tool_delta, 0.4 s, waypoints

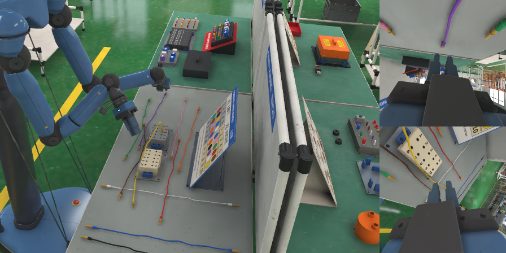R -164 1005 1422, 48 77 -43, 63 -64 -44, 16. L -74 1130 2027, 13 71 70, -98 0 19, 16. Base. Camera 1189, 3 56 83, 100 -6 0

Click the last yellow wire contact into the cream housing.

R432516543507481452500 L500500500500500500500 B500500500
